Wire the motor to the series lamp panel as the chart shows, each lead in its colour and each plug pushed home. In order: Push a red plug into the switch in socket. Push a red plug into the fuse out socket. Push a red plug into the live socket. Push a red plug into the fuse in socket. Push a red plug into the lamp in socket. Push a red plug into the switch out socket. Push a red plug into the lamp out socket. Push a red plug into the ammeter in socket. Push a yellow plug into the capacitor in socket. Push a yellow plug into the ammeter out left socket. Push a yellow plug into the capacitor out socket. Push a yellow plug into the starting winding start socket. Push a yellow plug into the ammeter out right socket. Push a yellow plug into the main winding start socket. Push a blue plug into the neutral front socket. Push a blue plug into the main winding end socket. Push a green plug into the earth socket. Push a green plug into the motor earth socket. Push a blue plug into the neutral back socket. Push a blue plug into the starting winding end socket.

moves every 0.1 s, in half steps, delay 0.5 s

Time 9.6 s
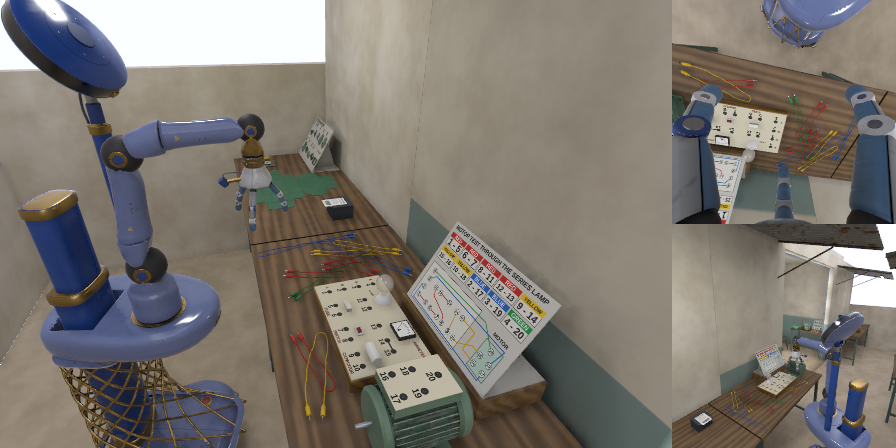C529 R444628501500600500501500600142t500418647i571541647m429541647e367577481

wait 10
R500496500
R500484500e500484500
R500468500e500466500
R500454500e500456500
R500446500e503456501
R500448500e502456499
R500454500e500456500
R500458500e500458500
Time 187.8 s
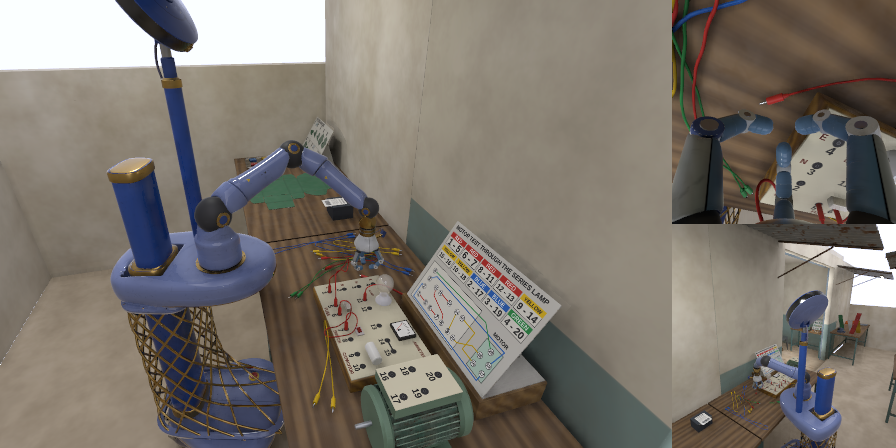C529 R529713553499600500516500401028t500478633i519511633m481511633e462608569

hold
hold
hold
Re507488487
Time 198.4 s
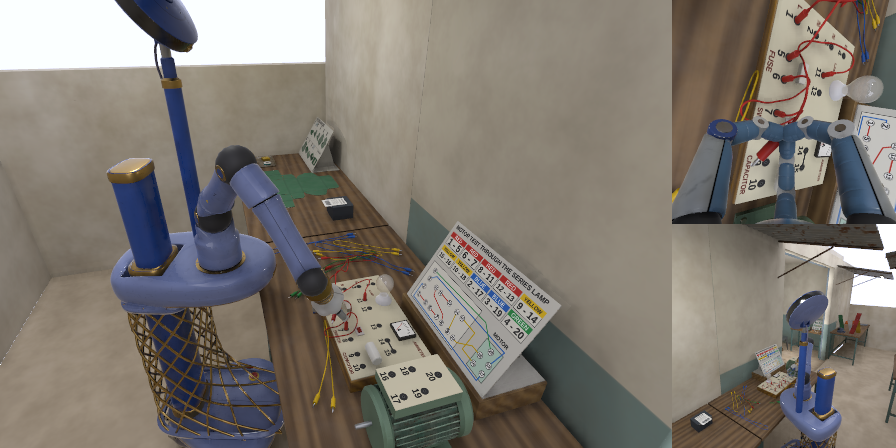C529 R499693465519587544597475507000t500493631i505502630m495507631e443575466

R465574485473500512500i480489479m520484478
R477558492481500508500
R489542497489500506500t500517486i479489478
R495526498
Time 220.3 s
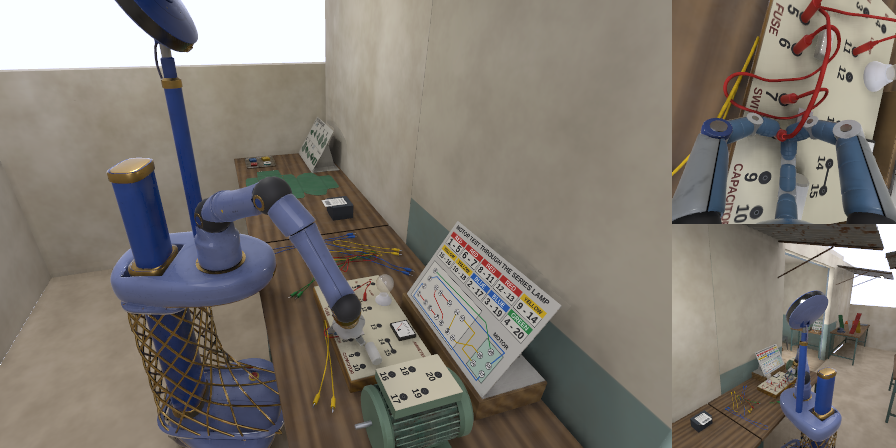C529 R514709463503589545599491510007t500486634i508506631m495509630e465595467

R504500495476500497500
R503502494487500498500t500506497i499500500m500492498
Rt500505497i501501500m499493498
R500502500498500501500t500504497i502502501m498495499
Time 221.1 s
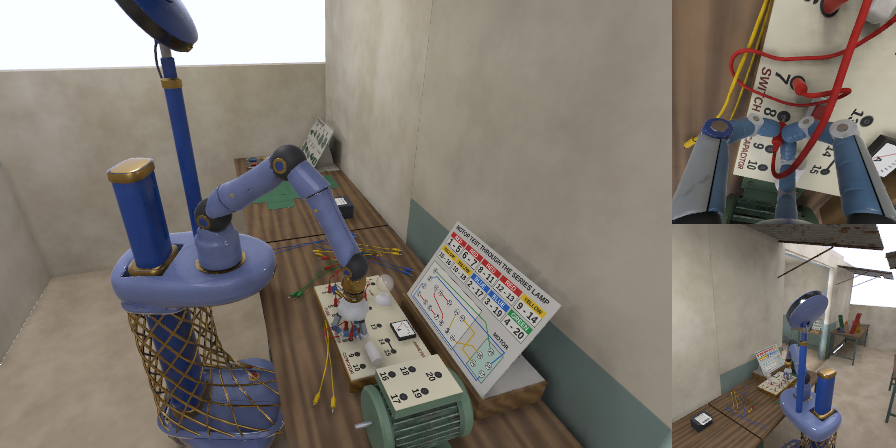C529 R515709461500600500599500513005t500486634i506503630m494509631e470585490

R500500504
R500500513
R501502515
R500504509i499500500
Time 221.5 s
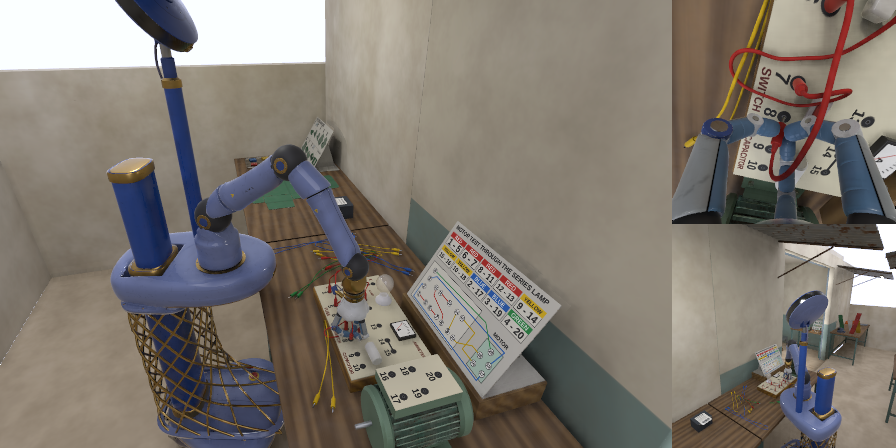C529 R515709461500600500599500513007t500486634i508505631m492509631e471585490

R498504501t500501500
R500502500
R500502500
Ri500499500m501499500
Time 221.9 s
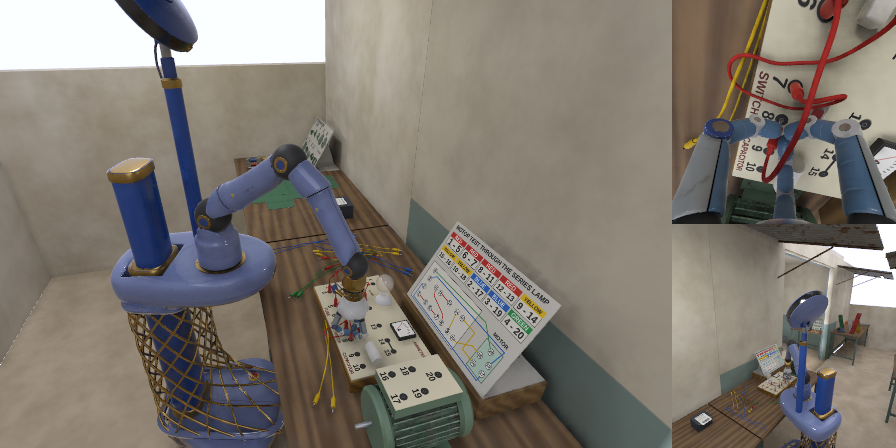C529 R515709463500600500599500513003t500490631i508505631m492505631e471585491

hold
hold
Rt500499501i500500501m500500501
hold
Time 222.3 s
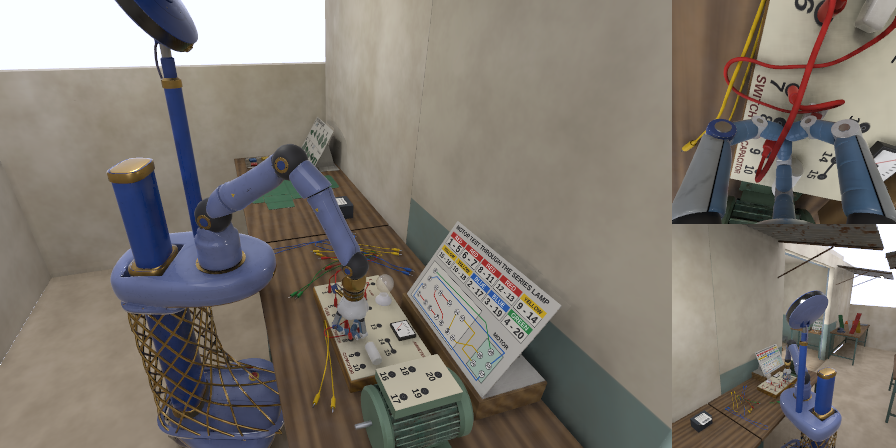C529 R515710463500600500599500513002t500491631i507505631m492504631e471585491

Rm499501501
Rt500499501i501501501m498501501
hold
Rt500499500
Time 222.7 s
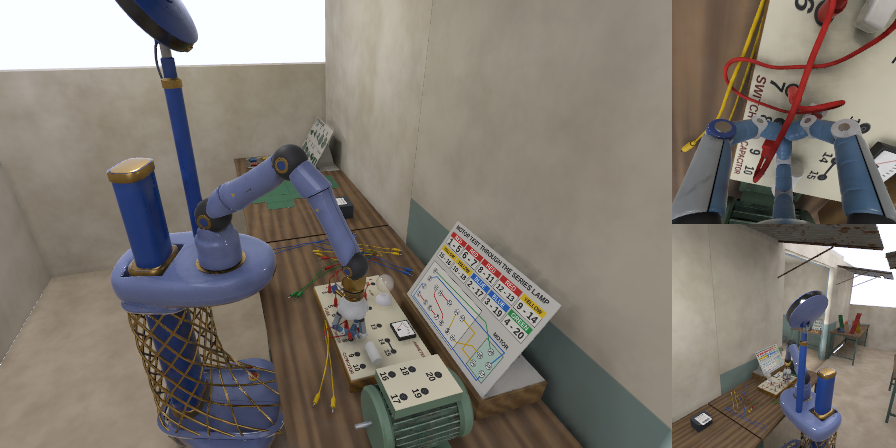C529 R515710463500600500599500513002t500491631i508504631m493504631e471585491

hold
hold
hold
hold
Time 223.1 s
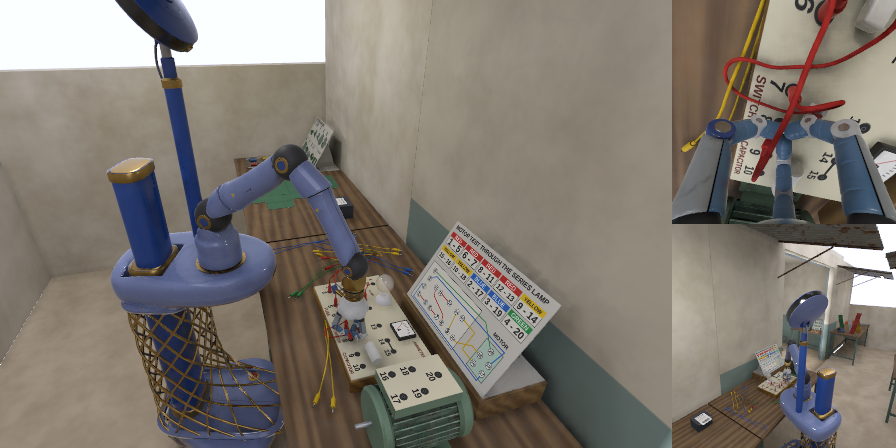C529 R515710463500600500599500513004t500490633i508505632m491505632e471585491

hold
hold
hold
Rt500497500i503502500m497502500
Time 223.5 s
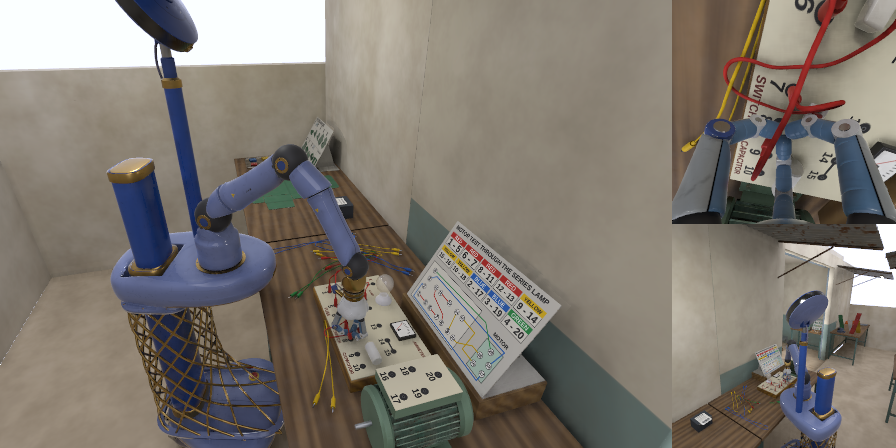C529 R515710463500600500599500513005t500489632i509505633m491505633e471585491

Rt500492500i507504500m494504500
Rt500493500
hold
Rm498501500
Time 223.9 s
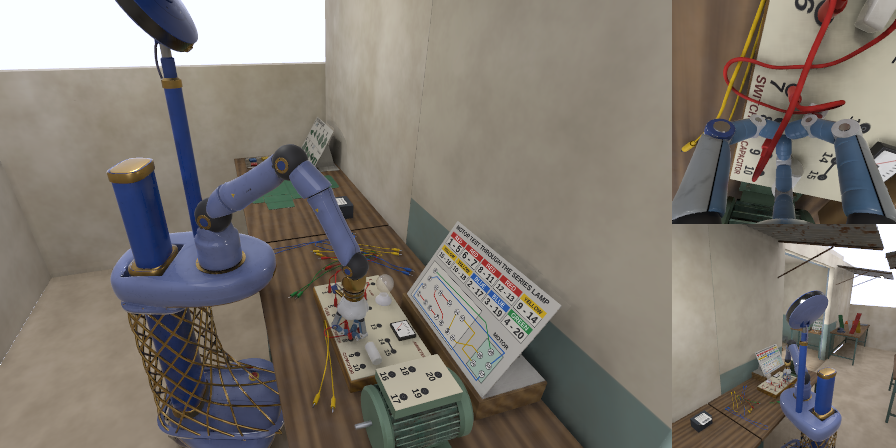C529 R515710463500600500599500513005t500489633i509505633m491505633e471585491

hold
hold
hold
hold
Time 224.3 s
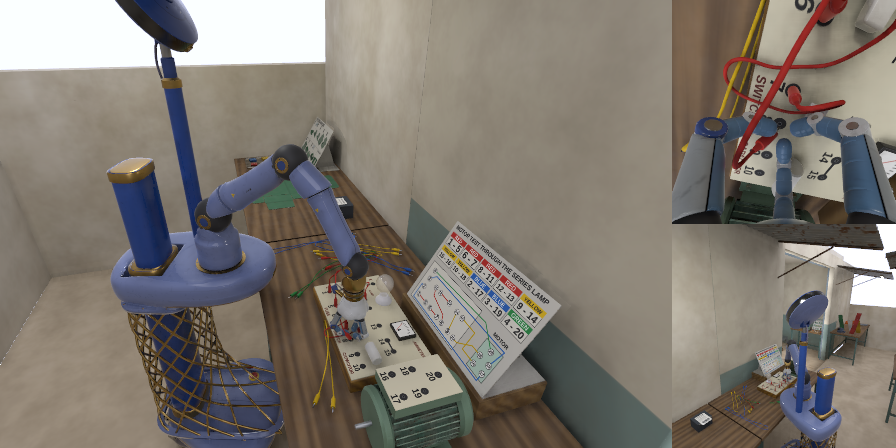C529 R515710463500600500599500513019t500482633i515509633m485509632e471585491

R498496496
R497494490
R496494488
R497494490
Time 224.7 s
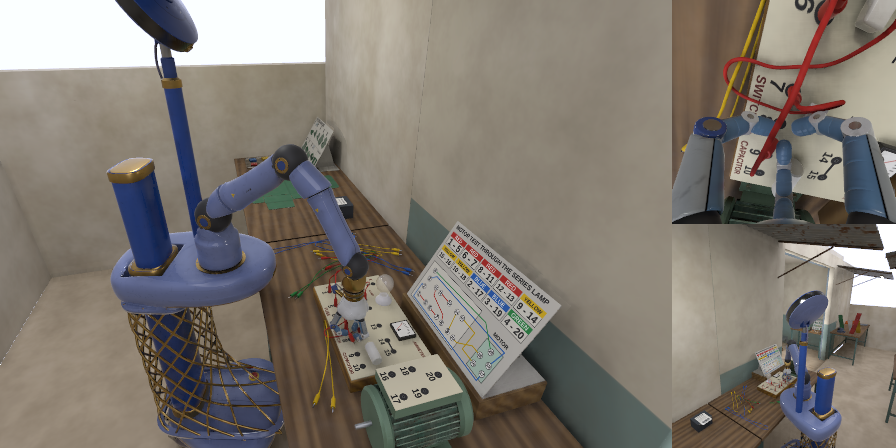C529 R515710463500600500599500513021t500481632i516509633m484509632e471585491

R495494491
R495494491
R497496495
hold
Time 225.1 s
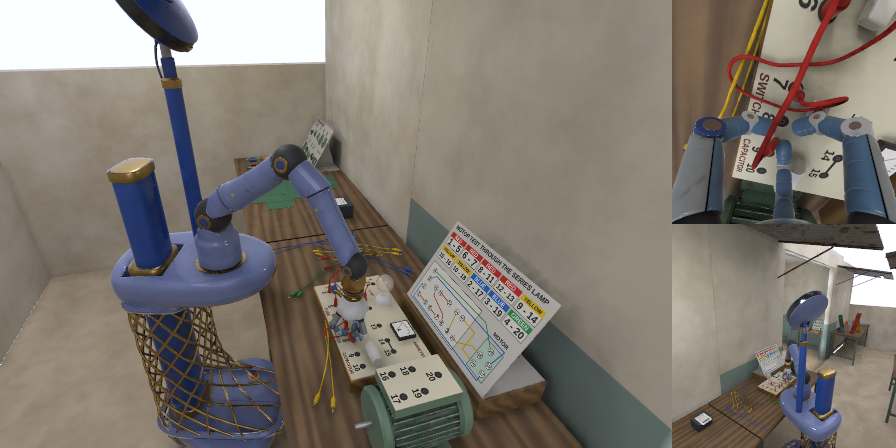C529 R515709461500600500599500513021t500481632i516509633m484509632e470585490

hold
hold
Rm506496502
Rm488507506
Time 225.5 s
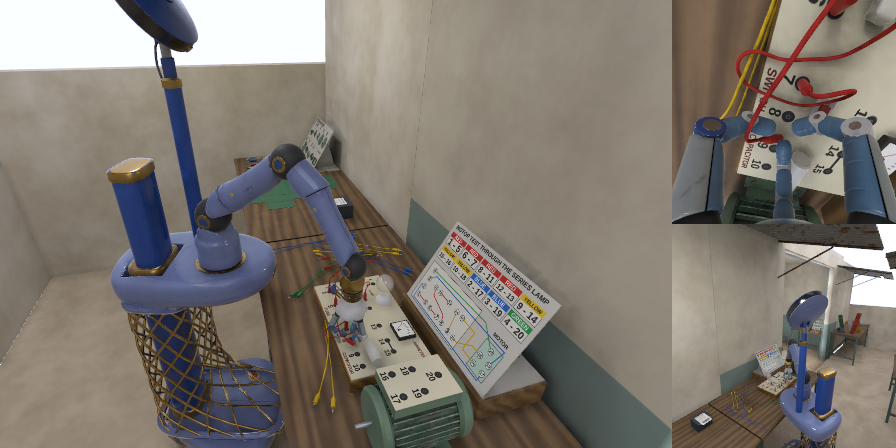C529 R514708460500600500599500513021t500481632i516509633m484509632e470584490

Rm484509507
Rm484510506
Rm483510504
Rm484510503
Rm486508502
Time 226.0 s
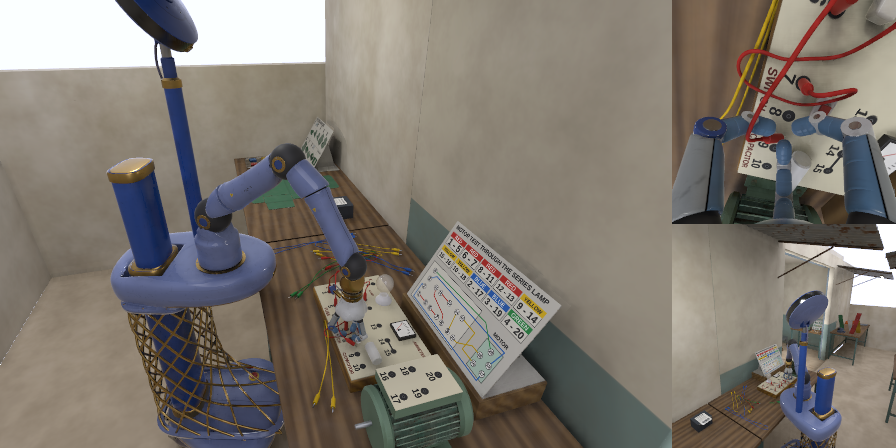C529 R514708460500600500599500513019t500481632i516509633m486508634e470584490

Rm490506502
Rm492504502
Rm494503502
Rm494503502
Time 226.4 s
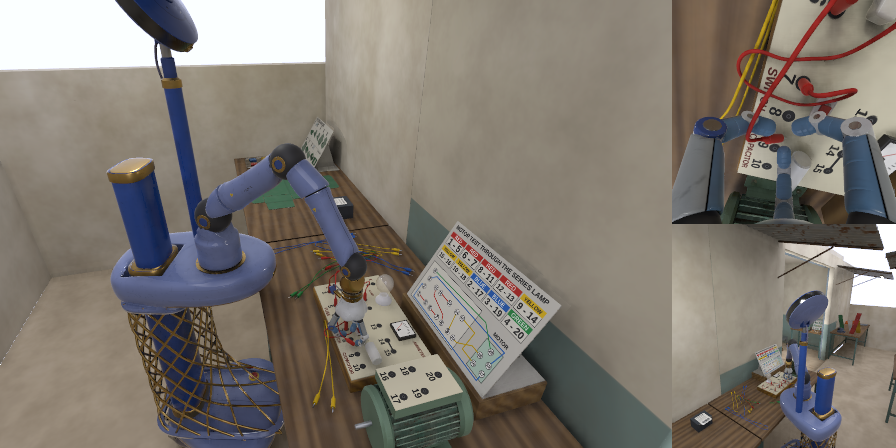C529 R514708460500600500599500513036t500481633i516509633m465520642e470584490

Rm494504501
Rm494504501
Rt500487505m510495501
Rt500470511m518490501
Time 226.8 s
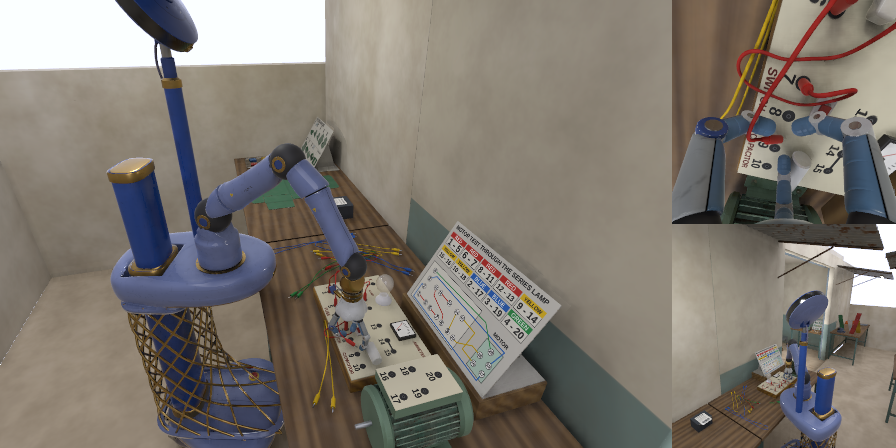C529 R514708460500600500599500513046t500481633i516509633m451528645e470584490

Rt500468510m510494504
Rt500473507m507495504
Rt500479504m508495503
Rt500483502m512493501
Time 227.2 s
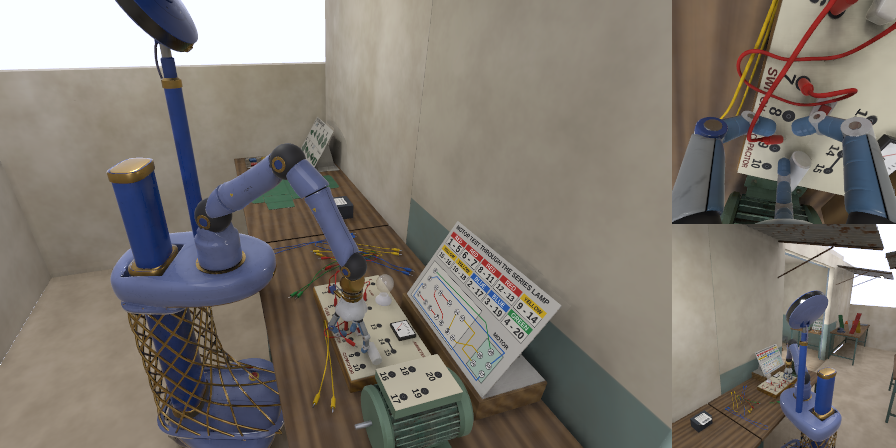C529 R514708460500600500599500513051t500481633i516509633m444532646e470584490

Rt500488501m513492500
Rt500492500m513492499
Rt500493500m513493499
Rt500494500m513493498
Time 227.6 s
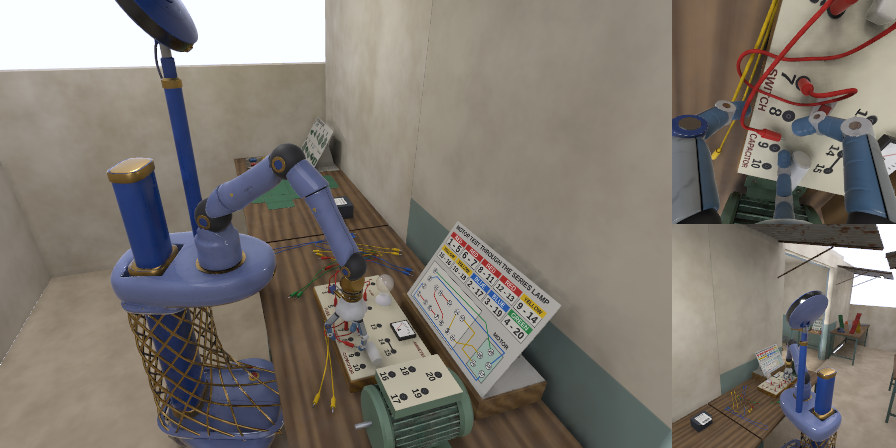C529 R514708460500600500599500513065t500444645i516509633m458524650e470584490

Rt500496500m513493498
Rm513493497
Rm513493496
Rm508496497
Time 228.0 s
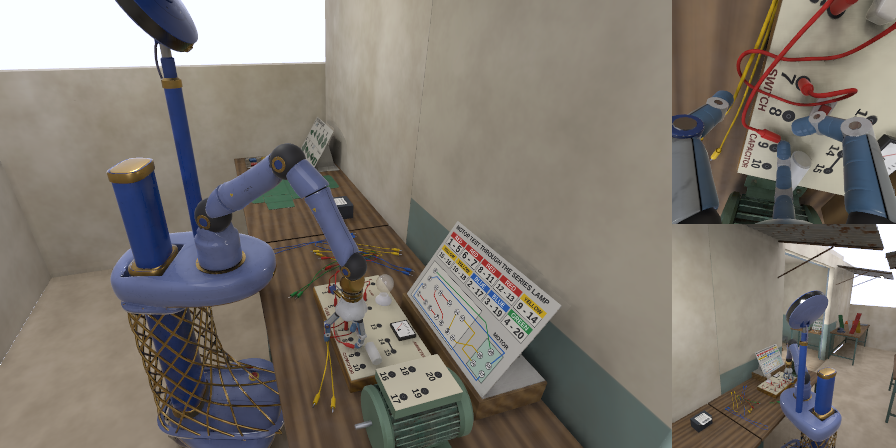C529 R514708460500600500599500513064t500428647i516509633m474515651e470584490

Rm503498499
Rm499500500
R500498500t500510500i504502500m493504495
R500486500500498500500t500519500m487507486
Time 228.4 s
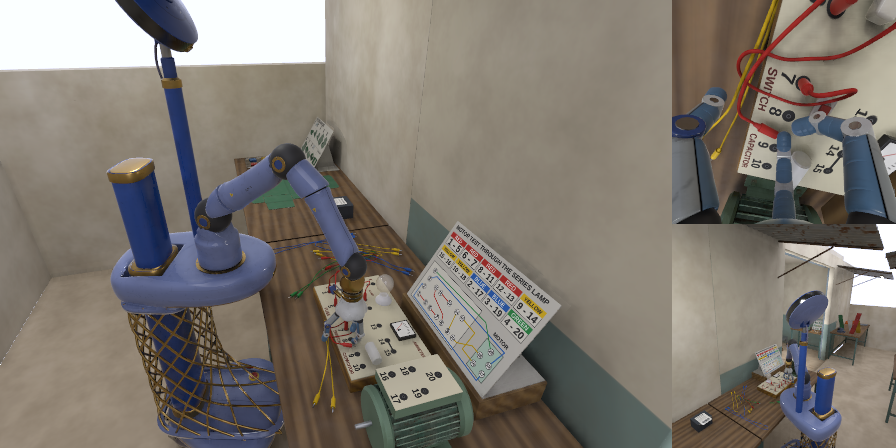C529 R514708460500600500599500513056t500423647i516509633m489507648e470584490

R499472498500492500500t500521500
R498450496500480500500t500517499
R500430496500466500500t500513500
R499422494500450500500t500508500
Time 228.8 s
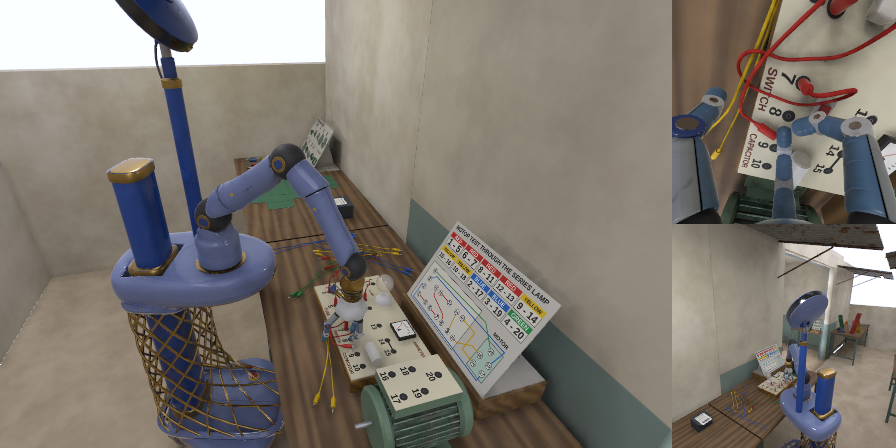C529 R514708460500600500599500513052t500426647i516509633m493504645e470584490

R501428493501438502500t500499500
R500452491501430502500t500489500e476480493
R499476489500426500500t500488500
R500500491500424500500t500490500
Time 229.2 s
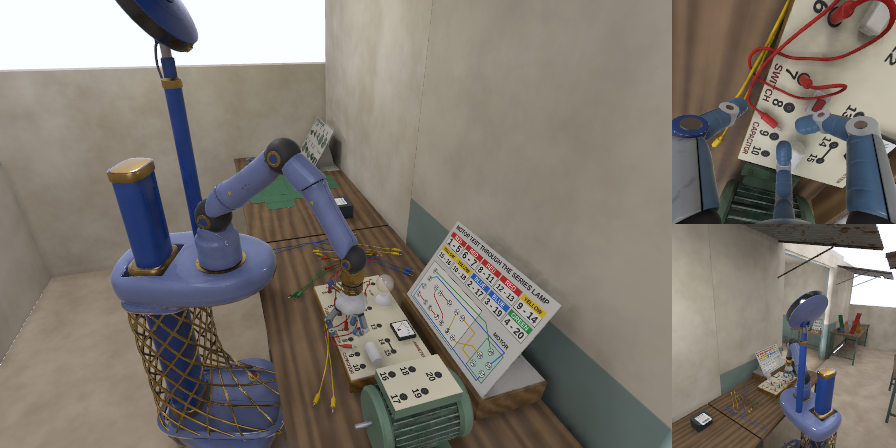C529 R514698459500600500596500527046t500450647i519511633m482510632e465578490

R499520489501426502500t500494499
R500538491501426502500t500493501i494497496m506497497
R498550492500426500500t500487500i499500500m500501500
R498550492501434497500t500495500i501501501m499501501
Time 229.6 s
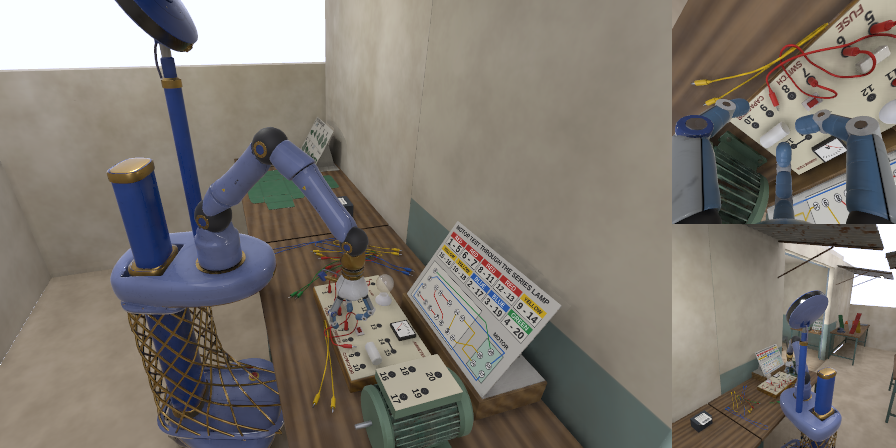C529 R514687458500600500571500570051t500443647i519511633m481511632e458573488

R499546494502444499500t500503499
R500536496500460500500
R499522498499476498500
R499510498499490498500t500502500
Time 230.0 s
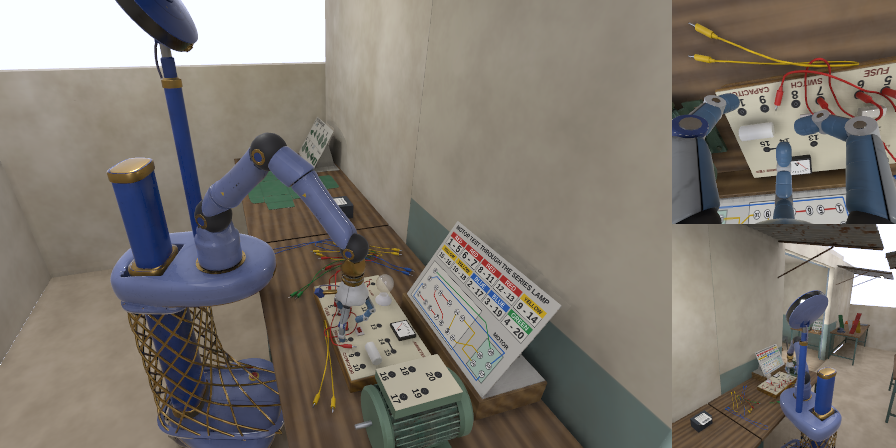C529 R513694456499600500524500597054t500432648i516510631m484510631e459577482

R499504498500496500500t500503500
Rt500504500
hold
hold
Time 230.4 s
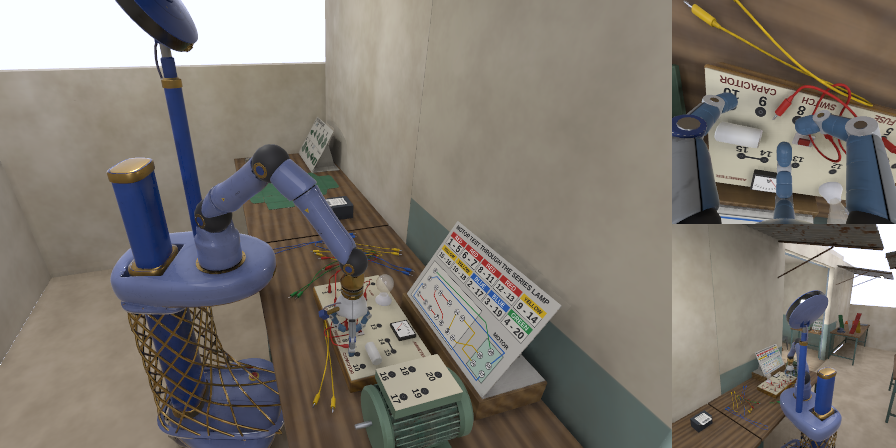C529 R513702455500600500492500600056t500435647i519511633m482511633e461582477

hold
hold
hold
Rt500496501i495497497m504497497
Rt500489500i500499500m499500500
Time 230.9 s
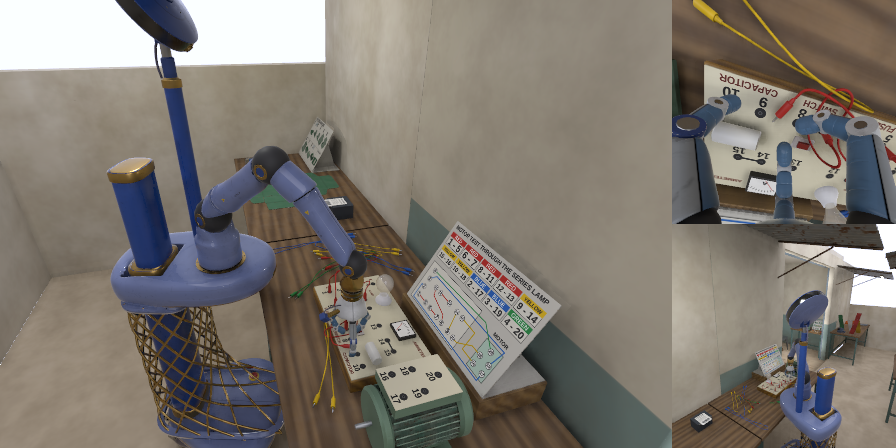C529 R513703454500600500490500600054t500439647i519511633m482511633e461582476

Rt500495500i501500501
Rt500502499i502501501
Rt500504499
Rt500502500
Rt500501500
Rt500502500
Rt500503500
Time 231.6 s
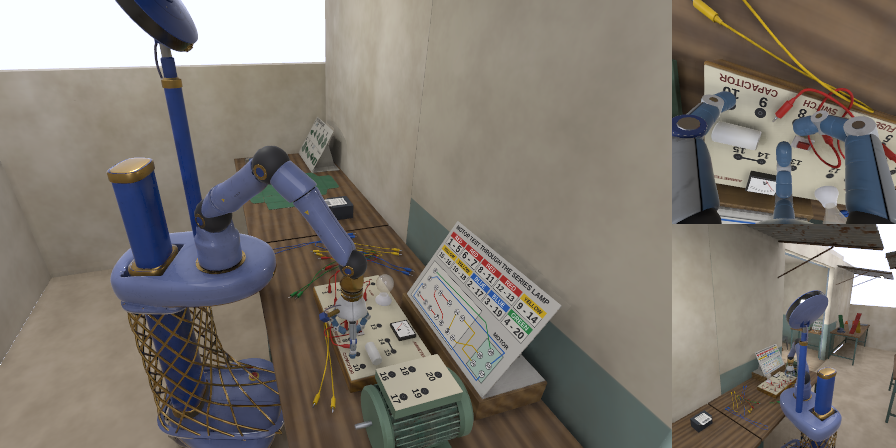C529 R513703454500600500491500600057t500432647i518510633m481511632e461582476

hold
Rt500502500
hold
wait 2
Rt500499502i492496495m508495495
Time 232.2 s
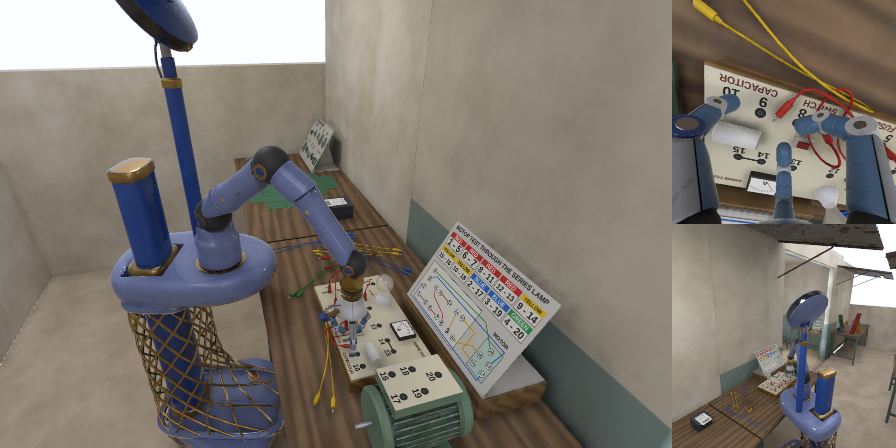C529 R513703454500600500491500600054t500439647i519511633m481511632e461582476

Rt500513502i483491488m517490488
Rt500527499i478487481m523487481
Rt500525498i485491488m516491488
Rt500478498i513509509m488509509
Rt500474500
Rt500480499i512510508
Rt500495499
Rt500497500i502501501
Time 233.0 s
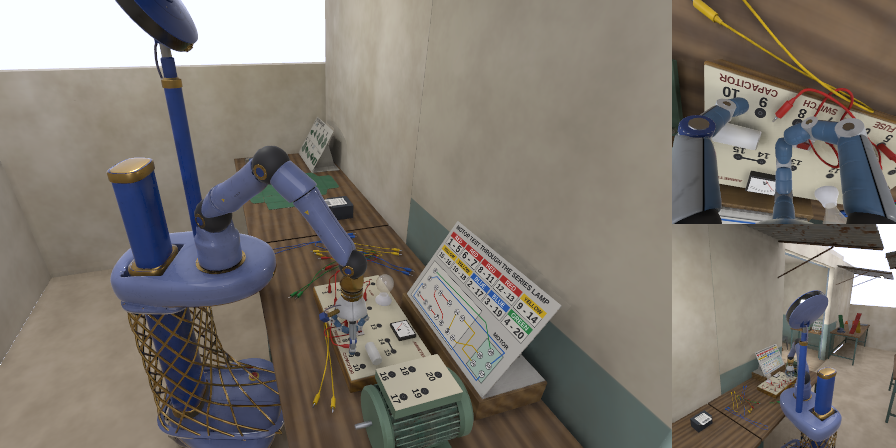C529 R513703454500600500491500600021t500459647i507501623m493500623e461582476

hold
hold
hold
Rt500501499
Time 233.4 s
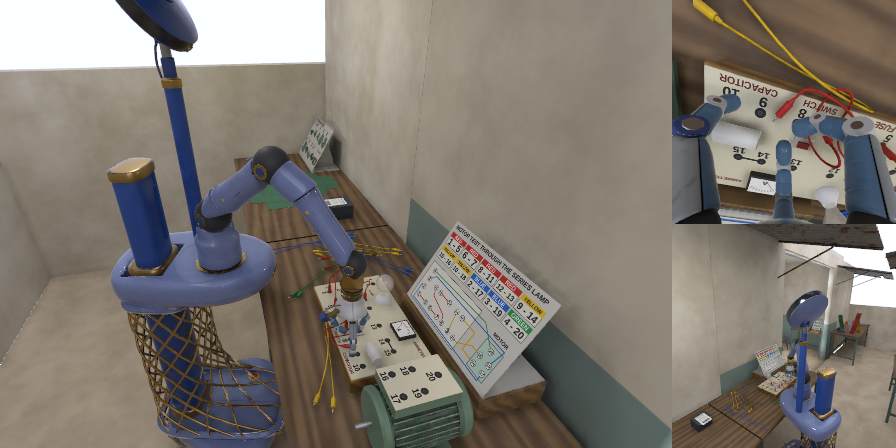C529 R513703454500600500491500600053t500437647i518510632m482510632e461582476

Rt500502499
Rt500503500
Rt500503500
Rt500503500
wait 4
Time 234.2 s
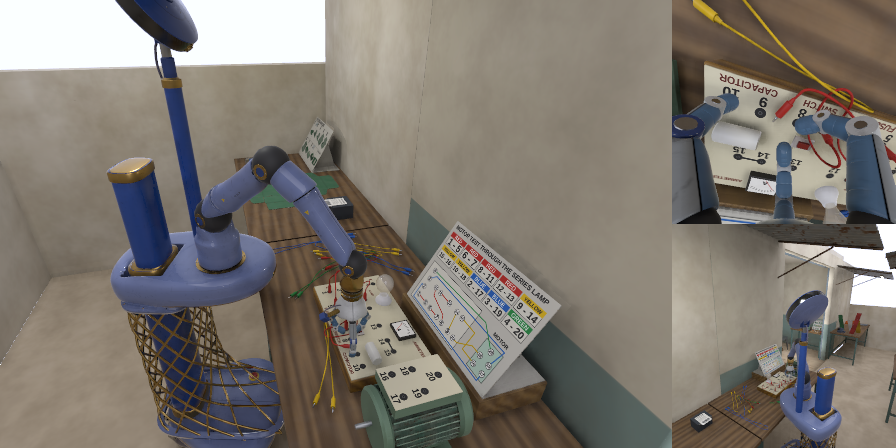C529 R513703454500600500491500600054t500438646i519511632m481511633e461582476

Rt500499500
Rt500499502i492496495m508496495
Rt500513502i483490488m517490488
Rt500527500i478487481m522487481
Rt500525498i485491487m515491487
Rt500476498i512509509m488509509
Rt500472499
Rt500481499
Rt500497499m494504503
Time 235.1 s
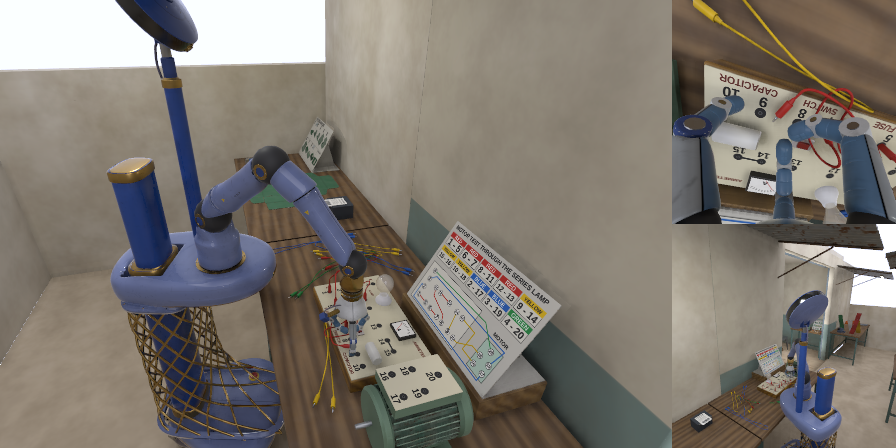C529 R513703454500600500491500600025t500452648i507502623m493502624e461582476

Rt500499500
Rt500498500
hold
Rt500500499
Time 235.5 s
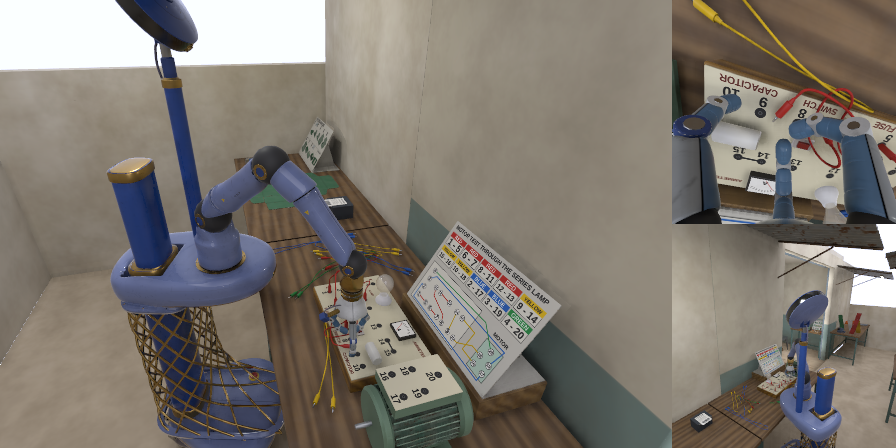C529 R513703454500600500491500600053t500436647i517510632m483510632e461582476

Rt500502500
Rt500503500
Rt500503500
Rt500503500
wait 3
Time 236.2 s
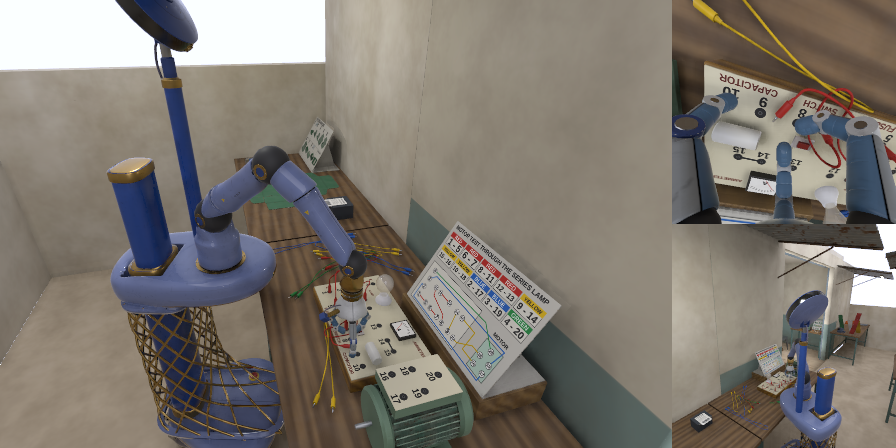C529 R513703454500600500491500600056t500436647i519511632m481511633e461582476

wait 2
Rt500497502i493496496m507496496
Rt500511502i484491489m516491489
Rt500526500i478487482m522487481
Rt500526498i484490487m516491486
Rt500517497i491495494m510496493
Rt500470499i513511510m488512509
Rt500472500m488512509
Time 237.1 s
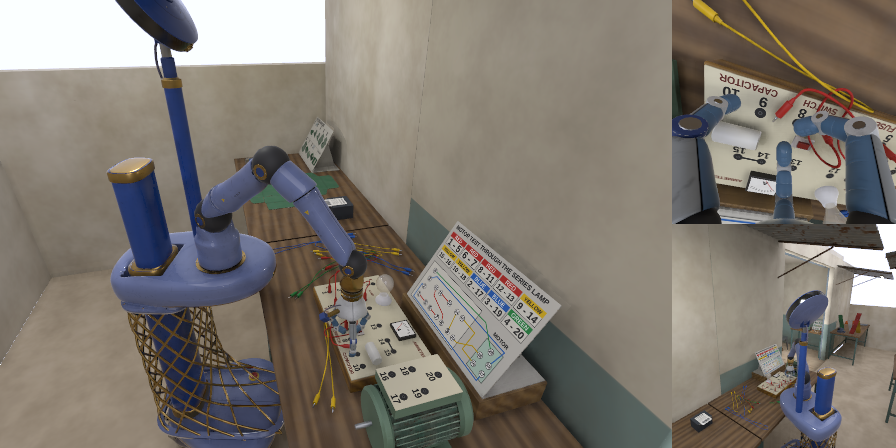C529 R513703454500600500491500600043t500440648i512507628m488507629e461582476

Rt500482499
Rt500494499
Rt500496500
Rt500496500
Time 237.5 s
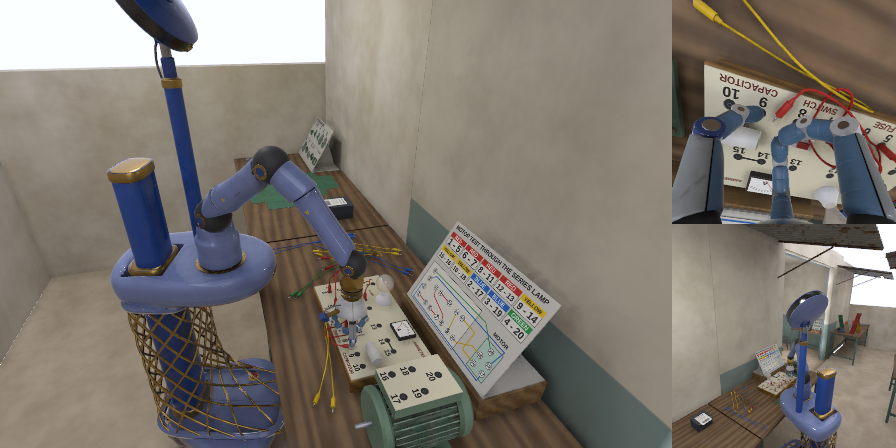C529 R513703454500600500491500600022t500458648i507501625m493501625e461582476

hold
hold
Rt500502500
Rt500503500
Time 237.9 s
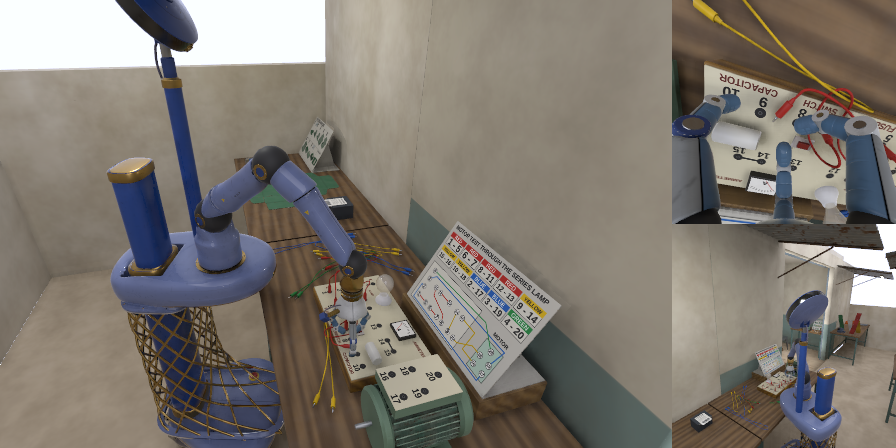C529 R513703454500600500491500600057t500435647i519511633m481511632e461582476

Rt500503500
Rt500503500
Rt500503500
hold
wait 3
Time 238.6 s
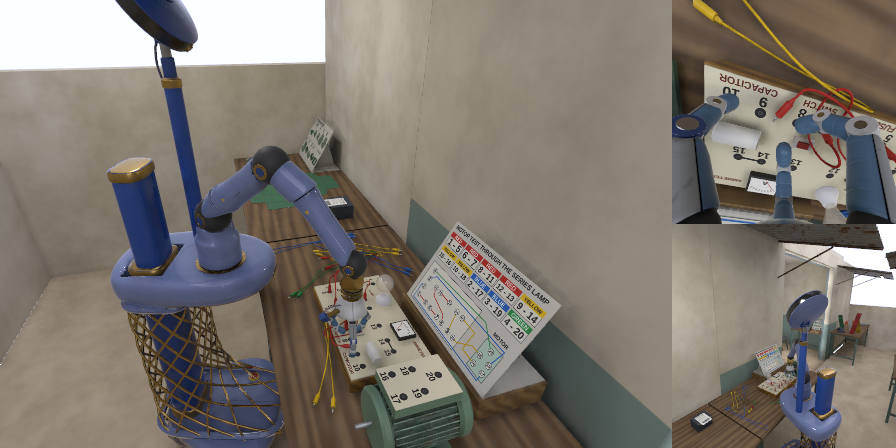C529 R513703454500600500491500600054t500439647i519511633m481511632e461582476

Rt500499500
Rt500500502i491495495m509495495
Rt500514502i482490487m517490488
Rt500527499i477487480m522487481
Rt500524498i485492488m515492488
Rt500514497i491497495m510496494
Rt500512495m510499495
Rt500515488i509508509m491508509
Rt500509488i514510509m487510509
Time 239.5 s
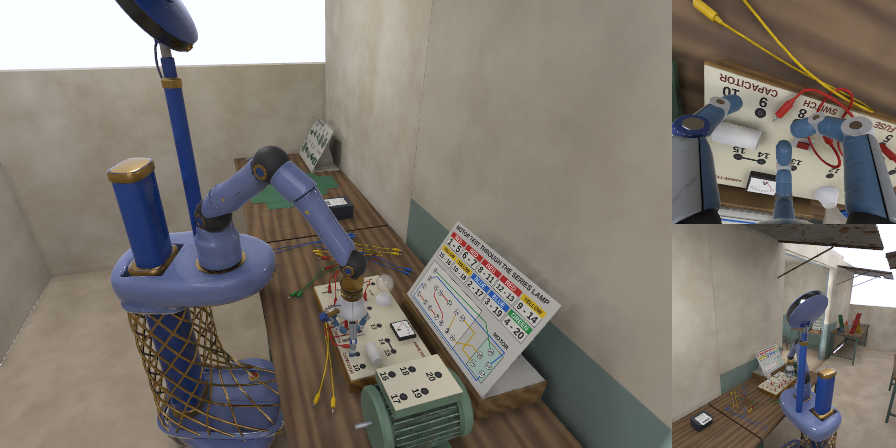C529 R513703454500600500491500600030t500448649i507504625m492504625e461582476

Ri513510508m488510507
Ri507506503
hold
hold
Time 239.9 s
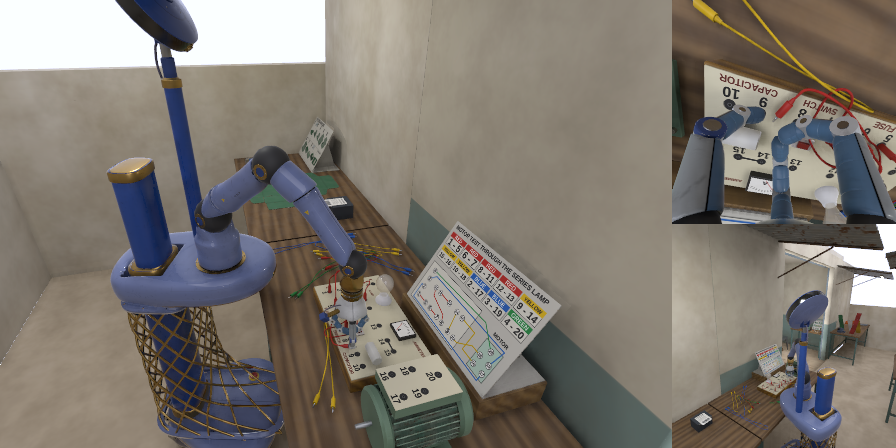C529 R513703454500600500491500600012t500471644i506499624m493499625e461582476

R496510502i500501500
R492522502500498500500
R488534502500496500500
R486542503
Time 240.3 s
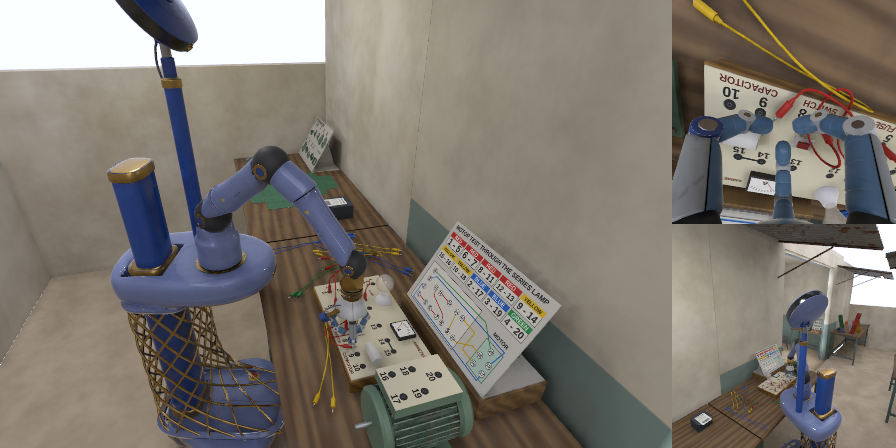C529 R513703454500600500491500600027t500478633i519510633m482510633e461582476

R488540502
R494532501499498498500
R497524499
R497516499
